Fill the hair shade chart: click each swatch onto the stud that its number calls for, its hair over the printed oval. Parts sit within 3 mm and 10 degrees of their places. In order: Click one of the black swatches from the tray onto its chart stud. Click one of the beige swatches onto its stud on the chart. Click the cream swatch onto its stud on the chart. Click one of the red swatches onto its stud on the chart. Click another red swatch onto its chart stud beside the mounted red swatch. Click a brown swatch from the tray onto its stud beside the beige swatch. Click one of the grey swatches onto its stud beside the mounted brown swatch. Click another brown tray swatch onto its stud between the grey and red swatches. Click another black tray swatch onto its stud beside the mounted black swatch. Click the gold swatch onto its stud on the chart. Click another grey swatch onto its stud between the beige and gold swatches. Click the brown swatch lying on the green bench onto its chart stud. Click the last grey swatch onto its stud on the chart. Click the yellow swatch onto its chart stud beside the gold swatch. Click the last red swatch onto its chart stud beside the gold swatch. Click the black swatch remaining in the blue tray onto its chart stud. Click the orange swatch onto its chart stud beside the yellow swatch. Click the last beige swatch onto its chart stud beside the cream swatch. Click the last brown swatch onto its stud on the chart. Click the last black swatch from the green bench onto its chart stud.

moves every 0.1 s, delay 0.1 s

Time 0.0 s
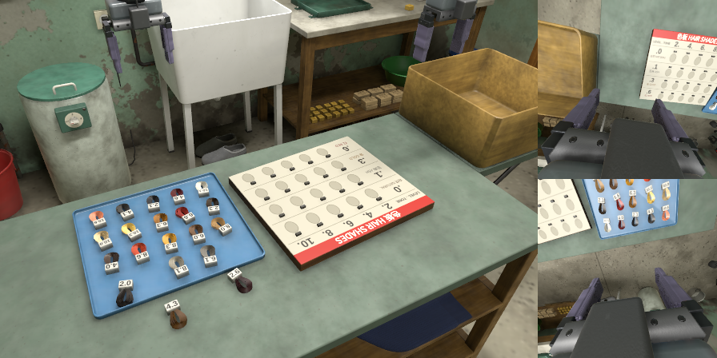C539 R438594459500600500410500455094e437457495 L593593474500600500410500456094e617566556

hold
B502498500
B506491500
B512482500
B518474500
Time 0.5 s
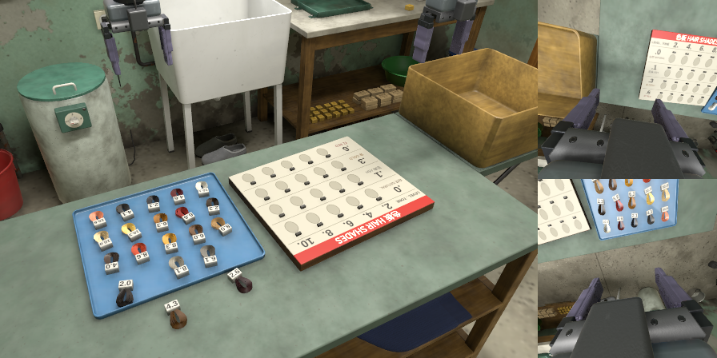C539 R437594457500600500410500455094e437457493 L592593472500600500410500456094e616566555

B524466500
B528460500
B532455500
B535450500
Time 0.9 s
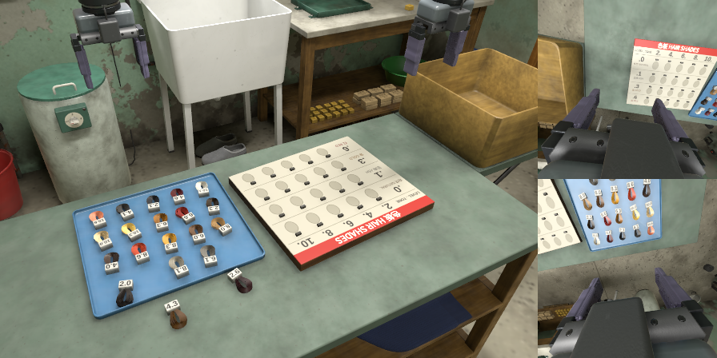C539 R429594443500600500410500455094e428457478 L584593457500600500410500456094e608566540

B536447500
B537446500
B538446500
B537448500
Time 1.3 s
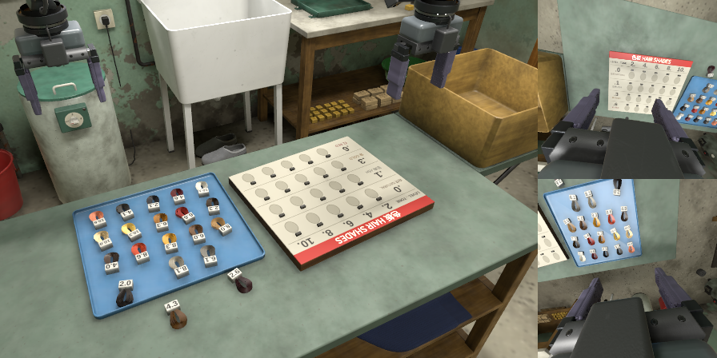C539 R416594418500600500410500455094e415457453 L570593433500600500410500456094e594566515

B534451500
B531454500
B528460500
B524467500
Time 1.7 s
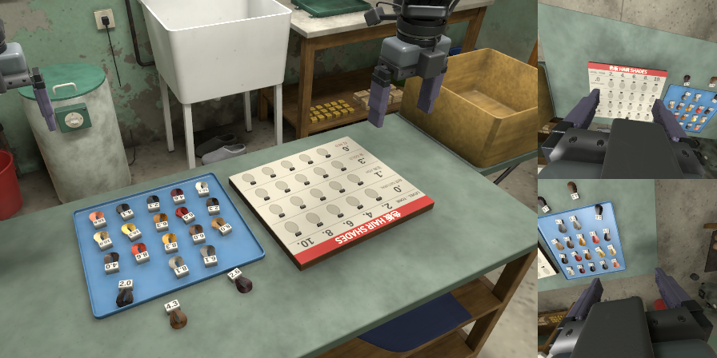C539 R403594394500600500410500455094e402457430 L557593409500600500410500456094e581566491

B518474500
B512482500
B506491500
hold
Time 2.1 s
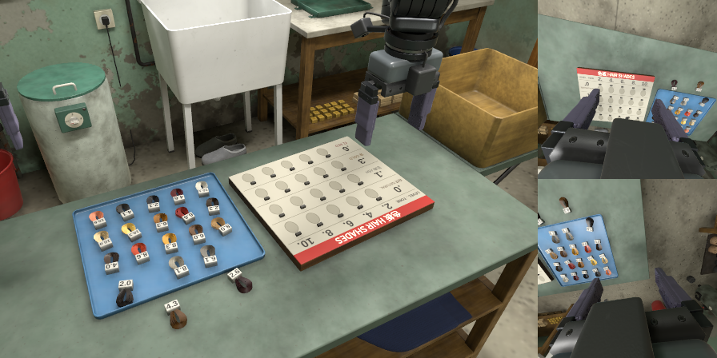C539 R395594380500600500410500455094e395457417 L549593395500600500410500456094e574566478

hold
hold
hold
hold
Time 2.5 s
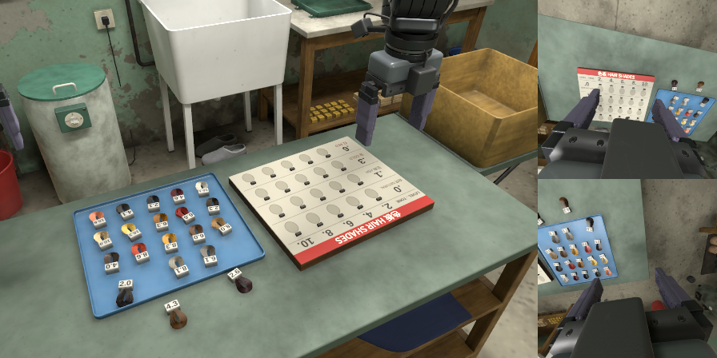C539 R396594381500600500410500455094e394457416 L550593395500600500410500456094e574566478

hold
R507505504500501500460 L503500502
R516510509500501500460 L508500504
R526515515500502500460 L515500507
R532518518500503500460 L519500509
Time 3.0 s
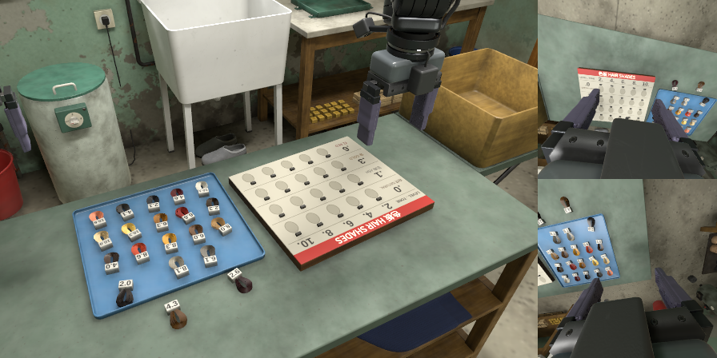C539 R397595382500600500410500456094e394459416 L550593396500600500410500456094e574566479

R536521521500503500461 L523500511
R539522523500503500500 L526500513
R540522524500503500500 L527500514
R540521524500503500500 L526500513
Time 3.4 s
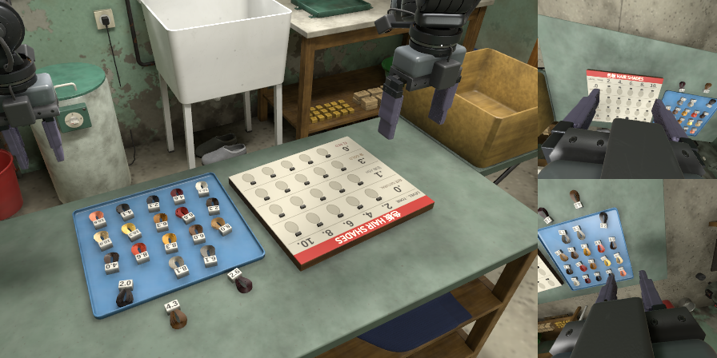C539 R412604390500600500408500460041e392466414 L559593400500600500410500456094e578568484

R540521523500503500500 L524500511e494503515
R541521523500503500500 L521501510e489503514
R540522524500503500500 L515501508e498502510
R540523523500503500500 L510501505e507501506
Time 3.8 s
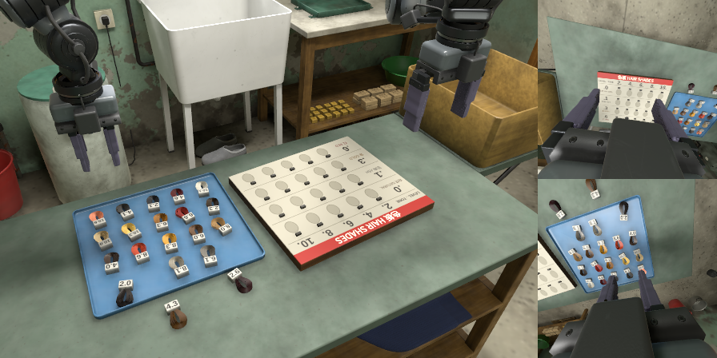C539 R432614402500600500406500465038e391481411 L572593406500600500410500456094e577570491

R540523523500503500500 L506501503
R538523523500504500500
R537525522500504500500
R537527521500503500500
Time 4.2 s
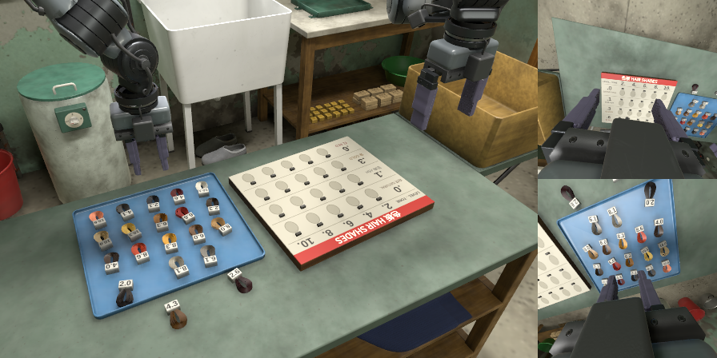C539 R449625412500600500405500470038e393501410 L575594408500600500410500456094e579570493

R536530521500503500500
R534533519500503500500
R529535517500503500500
R523536514500503500500
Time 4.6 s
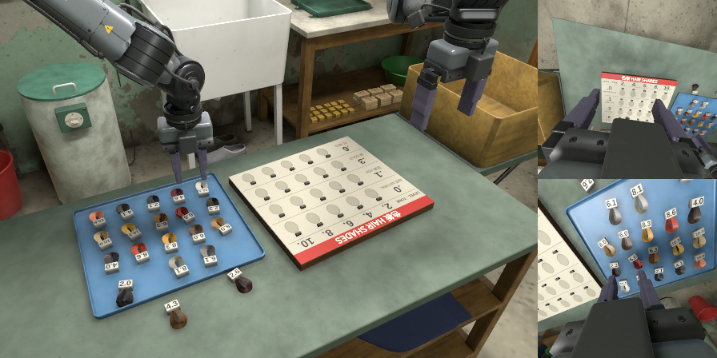C539 R465638421500600500403500474038e401524413 L574594408500600500410500456094e579570493

R514533509500502500500
R507527504500502500500
R502516501
hold
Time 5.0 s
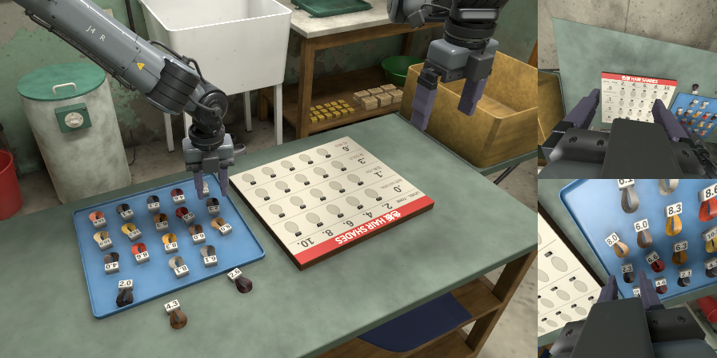C539 R472651426500600500403500478038e408537417 L575594408500600500410500456094e579570493

hold
hold
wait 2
R500502500 L500502500
R500508500e501507497 L500507500e500508500
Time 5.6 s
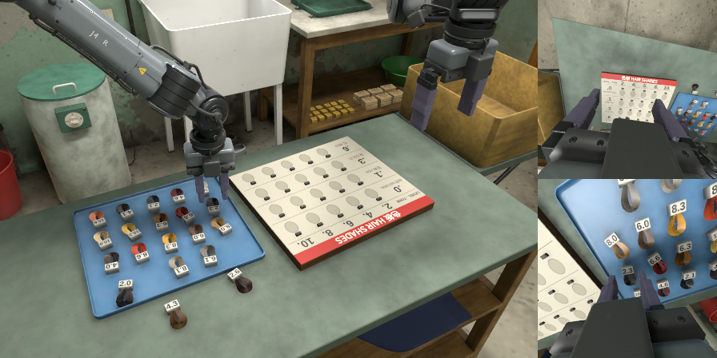C539 R472654426500600500402500478038e408538417 L574594408500600500410500456094e579570493

R500513500e500512496 L500513500e501514499
R500512499e499512498 L500512500e501515499
R500506500 L500506500e500508500
hold
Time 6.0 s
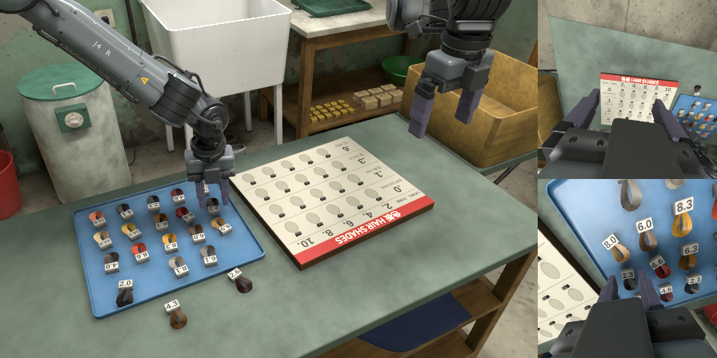C539 R472658426500600500402500478038e409542416 L574598408500600500410500456094e579574493

hold
hold
hold
R499506500
R499512499500500499500
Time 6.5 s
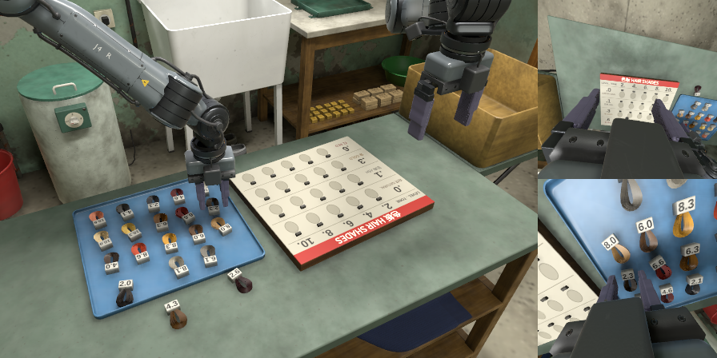C539 R473659426500600500402500478038e409543416 L574598408500600500410500456094e579575493

R500514499
R499512500
R500507500
hold
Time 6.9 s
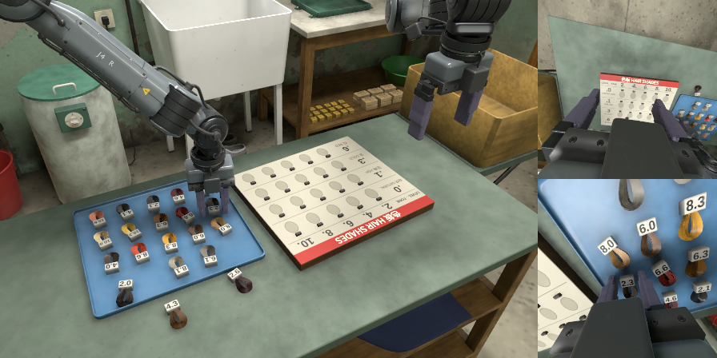C539 R472664425501600500402501478038e410545417 L574598408500600500410500456094e579575493

hold
R499499500500500500462
hold
R500500500
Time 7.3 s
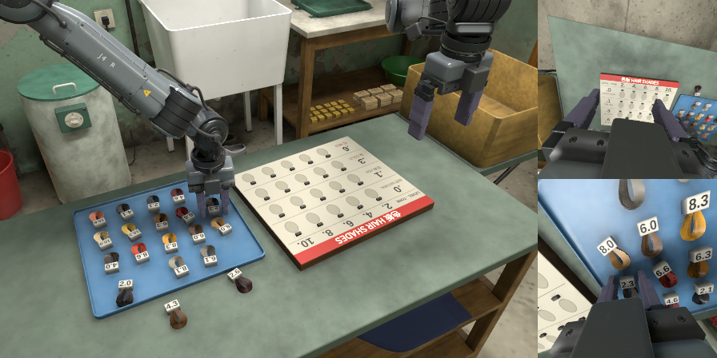C539 R472665426501600500402501478038e410545417 L574598408500600500410500456094e579575493

hold
hold
hold
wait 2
R500492500
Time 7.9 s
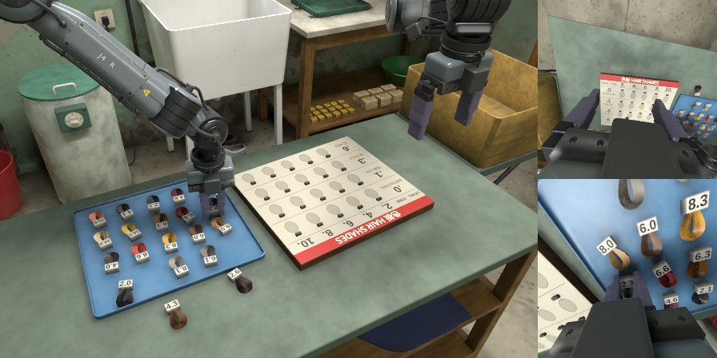C539 R472665426501600500402501478023e410545417 L574598408500600500410500456094e579575493

R502482501
R510476505500498500500
R522474510500496500500
R536477515500496500500
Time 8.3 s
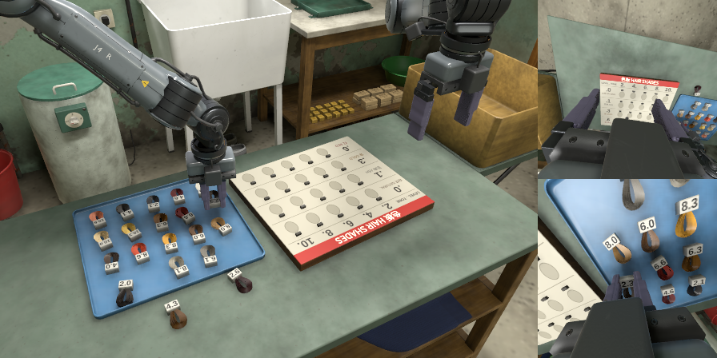C539 R473659426501600500402501478023e409543417 L574598408500600500410500456094e579575493

R545483519500495500500e524525502
R549488522500494500500e532531506
R549491522500494501500e537534511
R549494522500494501500
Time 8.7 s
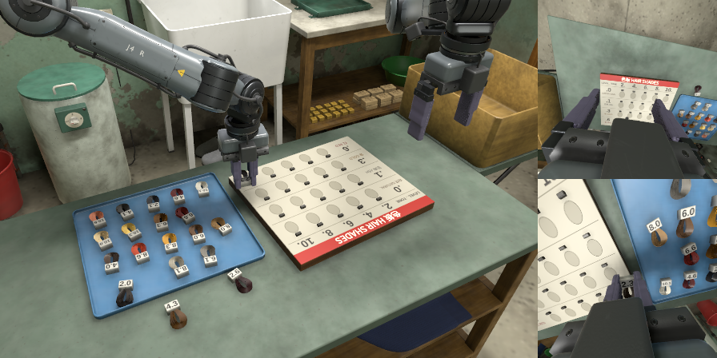C539 R492650435501600500405501469023e418552418 L574598408500600500410500456094e579575493

R550496522500494500500
R550497523500495500500 L500500500
R550498523500495500500
R550500523500494500500e549521519
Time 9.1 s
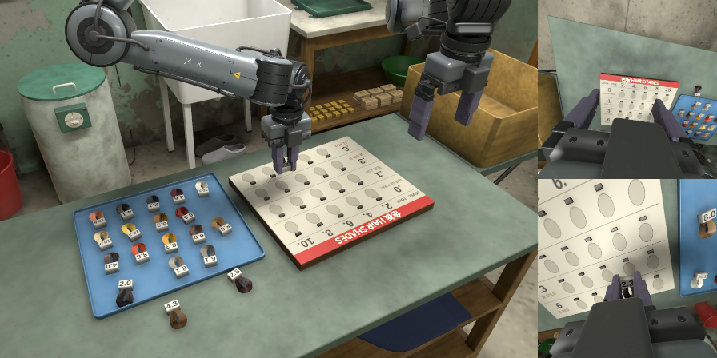C539 R514647444500600500408500461023e436567427 L574598408500600500410500456094e579575493

R549501522500494500500e550515514
R548503520500495500500
R544505520500495500500
R536508517500495500500
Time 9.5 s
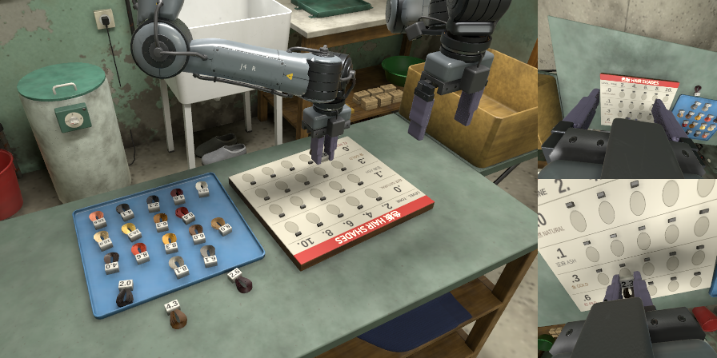C539 R536648454500600500411500454023e458574435 L574598408500600500410500456094e579575493

R527510512500496499500
R514511506
R503511501
R499509500
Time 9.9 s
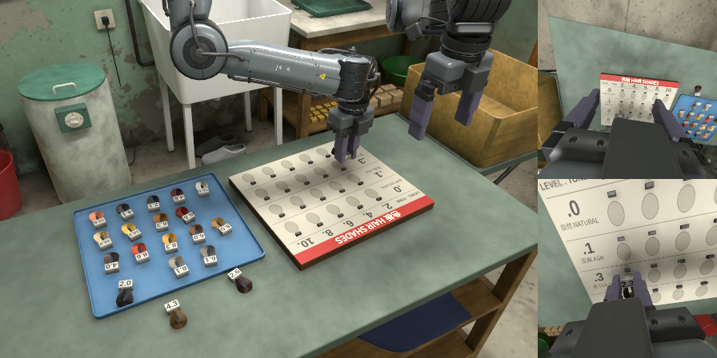C539 R548652460500600500414500449023e471574434 L575598408500600500410500456094e579575493

R499506500
R500503500
R500502500
hold
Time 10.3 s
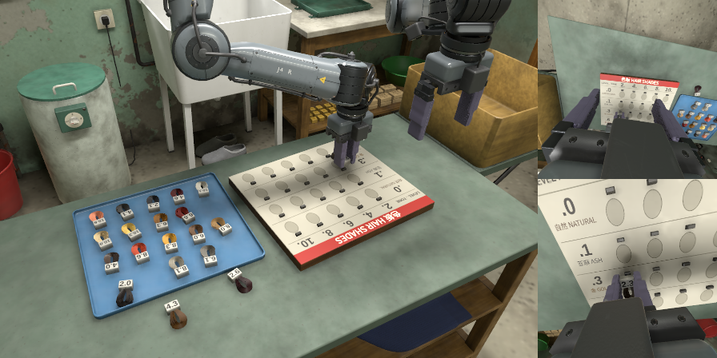C539 R548655460501600500414501449023e472574432 L574598408500600500410500456094e579575493

hold
hold
R500503499
R500507498500500501500
R500507498e506499496
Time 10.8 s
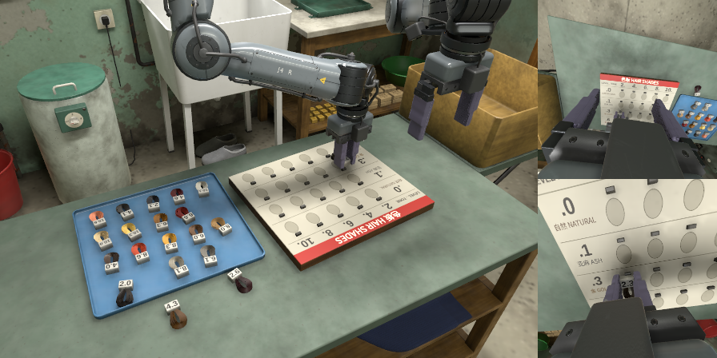C539 R548656460501600500414501449023e472573431 L574598408500600500410500456094e579575493

R500506499
R499507500
R498508500
hold
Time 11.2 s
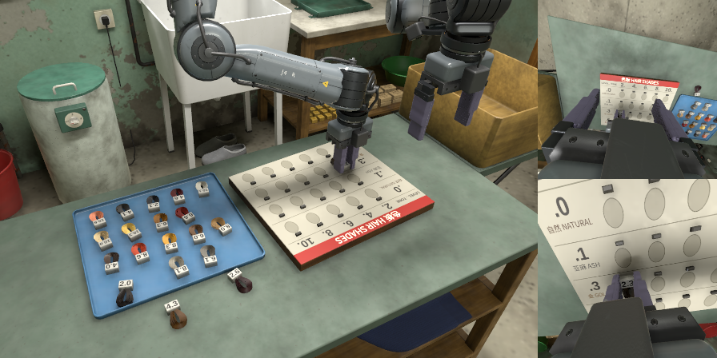C539 R548659459500600500414500449023e474573430 L574598408500600500410500456094e579575493

hold
R494510500
R491515500
R490517499
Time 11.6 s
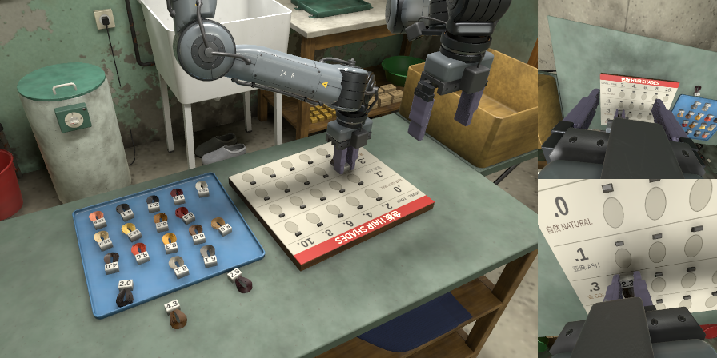C539 R548659459500600500414500449023e474573429 L574598408500600500410500456094e579575493

hold
R493511500
R496506500
R499502500
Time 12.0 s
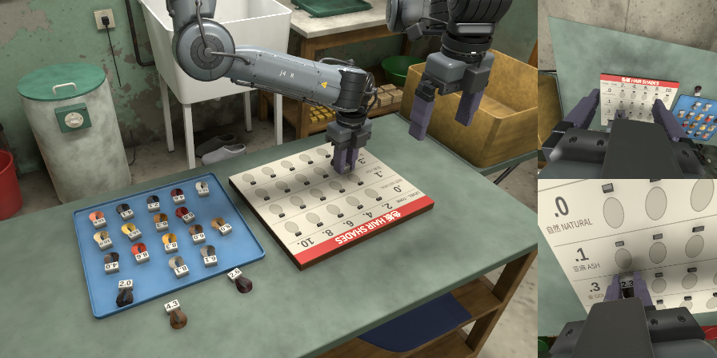C539 R548659459501600500414501449023e473573429 L575599408500600500410500456094e579575493

R500499500
hold
hold
hold
R500499500500501501515
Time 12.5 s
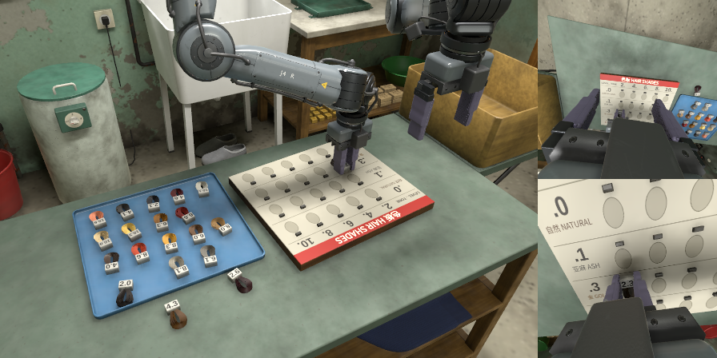C539 R548659459501600500414501449023e473573430 L574598408500600500410500456094e579575492

hold
hold
hold
hold
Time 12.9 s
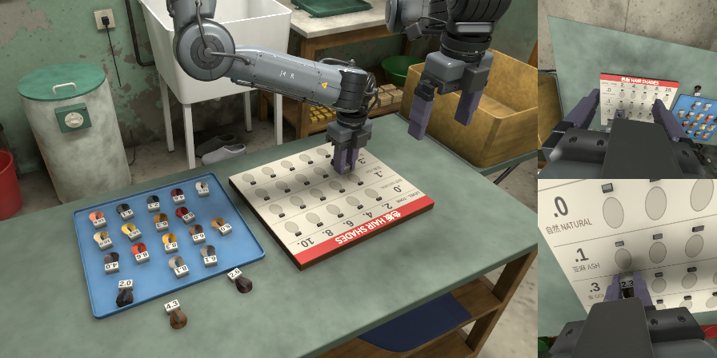C539 R548659459501600500414501449024e473573430 L574598408500600500410500456094e579575492

R500499501
R500499501
R500492500
R498484498
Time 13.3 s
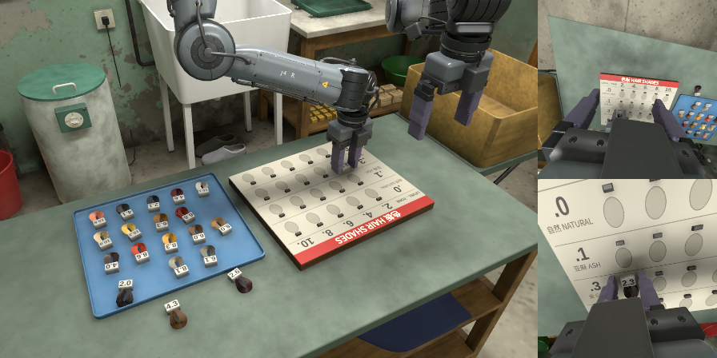C539 R548658459500600500414500449038e474573431 L574598408500600500410500456094e579575493

R487483491500499500500e483501500
R473486482500498500500e473499494
R463491473499498500500
R458495471500498500500
